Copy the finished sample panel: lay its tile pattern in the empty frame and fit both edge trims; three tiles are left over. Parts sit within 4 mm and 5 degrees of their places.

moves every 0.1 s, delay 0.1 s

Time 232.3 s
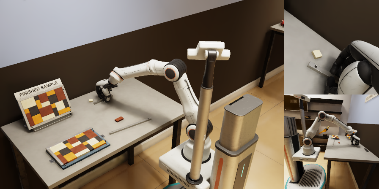C531 R441788700496600505435493576000t524551654i526580657m509561597r486557586l470557578e549688619

Rm500500496r500501496l500501497
R501498500m500500496r499501496l500501497
R501494500
R501488500t502513494m500502498r499502498l500501498
R501476499
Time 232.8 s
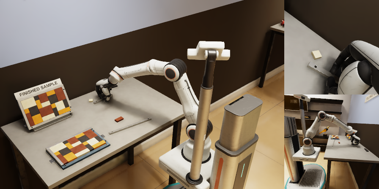C531 R441787700496600505435493576000t524551654i526581657m509562591r486558581l469559573e549688619

R502467495500498500500
R504469482500492500500m500501499r500502499
R505476470500486500500
R507484463500483500500
R507490461499482500500
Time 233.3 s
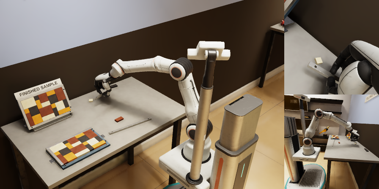C531 R442773690495600506425492565000t524551654i526581657m509564589r486561579l469559572e556684614

R507493461499482500500
R506494461499482499500
R506495461498482499500
R507496460498481500500
R507497461498482500500
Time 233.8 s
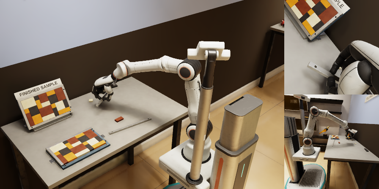C531 R444769668494600504407493536000t524551654i526581657m509564589r486561579l469559572e565680606

R507498461498482500500
R507499461498482500500
R507500460498482499500
R506500461499482499500
R506501461499481500500
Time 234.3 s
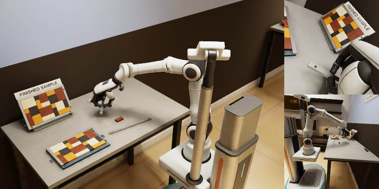C531 R446768647493600502400493502000t524551654i526581657m509564589r486561579l469559572e571678602

R507502461498482500500
R507503461498482499500
R506503461498482499500
R506503461498482499500
R507504461499482499500
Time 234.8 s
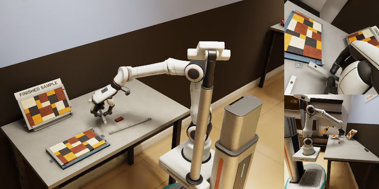C531 R448770624493600499405493468000t524551654i526581657m509564589r486561579l469559572e573678600

R507505462499482500500
R506505462498482500500
R506505463498483499500
R505504471499486499500
R504503479499490499500
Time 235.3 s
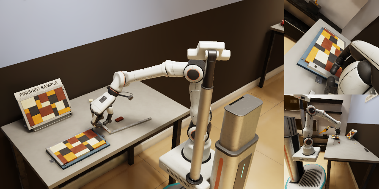C531 R450772604494600497421494439000t524551654i526581657m509564589r486561579l469559572e571678599

R503502490498495499500
R502500498
R501499501499500500500
hold
R501500500
hold
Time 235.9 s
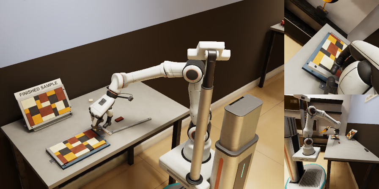C531 R450773600495600496425493434000t524551654i526581657m509564589r486561579l469559572e570678599

hold
R502499501
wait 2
R501499500
hold
R500502500499500501500
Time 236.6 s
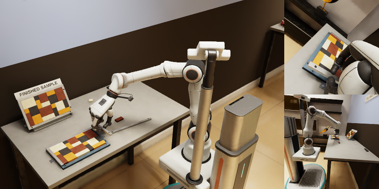C531 R451773600495600496425493434000t524551654i526581657m509564589r486561579l469559572e570678599

R499506500497501502500
R498509500495502503500
R498510499494502504500
R498510499494502504500
R498510499495503504500
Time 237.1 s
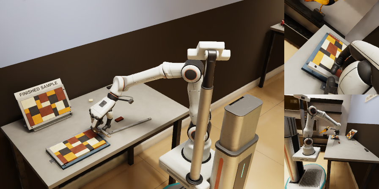C531 R449777599491599490424486436000t524551654i526581657m509564589r486561579l469559572e568679600

R498509500496502504500
R499508500497501503500
R500506501
R500503501
R499501502
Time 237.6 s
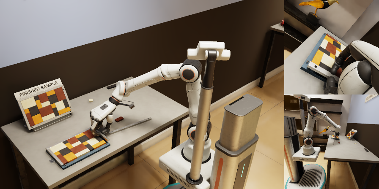C531 R447782598485597484423478440000t524551654i526581657m509564589r486561579l469559572e566679601

R499500502
R499500501t503513494
R499500500
R499500499
hold
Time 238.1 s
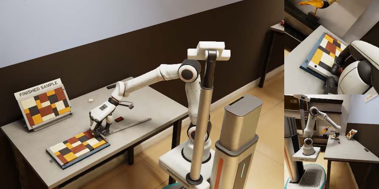C531 R446783599485597484423478440000t525551654i526580656m509564589r486561579l469559572e565679602

R500500498
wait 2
R501500499t501507497i501494497
R501500500t500501500i500499500
Rt500499500i500501500
Rt500498500i500502500
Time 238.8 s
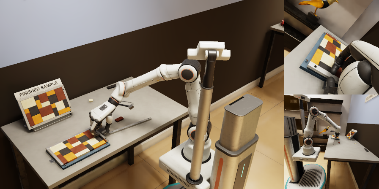C531 R446783599485597484423478440001t525550655i526580656m509564589r486561579l469559572e565679602

Rt500498499i499503500
Rt500497499i499504500
Rt500497500i499507501m500498506r500498505l501498504
R502499500i499507501m500497510l500498504
R502496501501500500500i499505501m500498511r500498509l501498508
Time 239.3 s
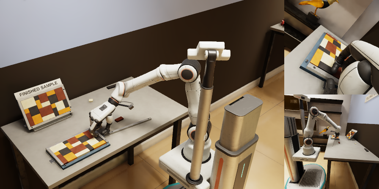C531 R446783599485597484423478440006t524546654i525585656m509563591r486560581l469559573e565679602

R502493502502500499500m499500509r500498507l501498506
R503493502503500497500i500499500m499501506r500500505l500500504
R503496502503500497500r500500503l500500502
R504497502504500497500i500498499r500500503l501500503
R504498503505501496500m500500501l501500502
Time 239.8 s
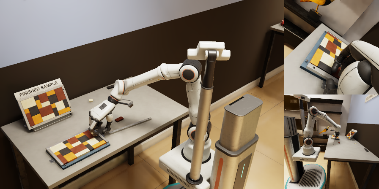C531 R447781599488598487423483439009t524545655i525589657m509562604r486558591l469556582e566679601

R504498503504501496500r500499502l501500502
R503498502504500497500
R503498502504500497500
R504498502504500496500
R504499503504500496500
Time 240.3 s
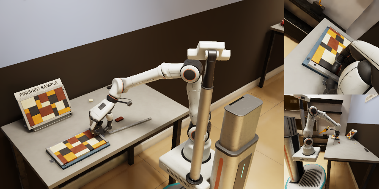C531 R449781601496600496421494439008t524545655i525589656m509561605r486557594l470556585e567679600

R503500503504500497500
R502503501
R502505500
R502504500
hold
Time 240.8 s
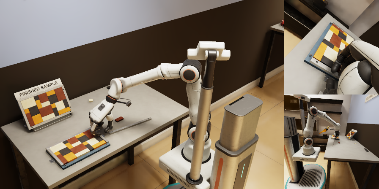C531 R450782602500600500421500438008t524545655i525589656m509561605r486557594l470556585e566679600

Ri500499501
hold
R501498501i500498501
R502487501501500500500
R503476501501502500500t500499500i500499500
R508475504500509500500i500501499
R512483508499515501500
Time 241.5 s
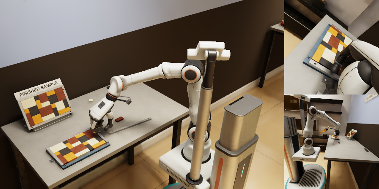C531 R451777602500600500420500439008t524545655i525587657m509561605r486557594l470556585e569678599

R515490511499518501500
R515494510500518501500
R516495510501519501500
R516496510501519501500
R515496510500518501500
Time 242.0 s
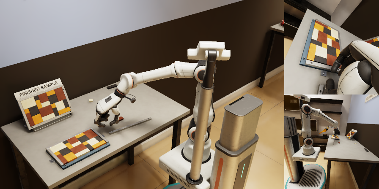C531 R458772607498600499405498469009t524545655i525588656m509562605r486557594l470556585e584677594

R515497510500518500500
R515498510501519500500
R515498510501519501500
R515499510501518501500
R515500510502518500500
